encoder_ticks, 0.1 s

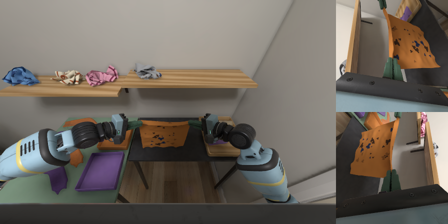R joints 24 26 -17 124 50 -59 -102, 471 -111 283, 62 69 -38, 27 27 93, 2. L joints 54 60 -60 124 49 -26 -72, 468 137 283, 60 -70 -39, -24 30 -92, 2. Torso joints 508. Base. Head 0 42. Camera 109 0 680, 74 0 -67, 0 -100 0
2318,2341,1857,3463,2615,1377,892,2,2661,2730,1360,3456,2600,1754,1232,2,508,0,0,2048,2049,2526

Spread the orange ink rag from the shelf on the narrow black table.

2318,2341,1857,3465,2614,1375,895,3,2661,2730,1361,3456,2600,1753,1232,3,508,0,0,2048,2049,2526
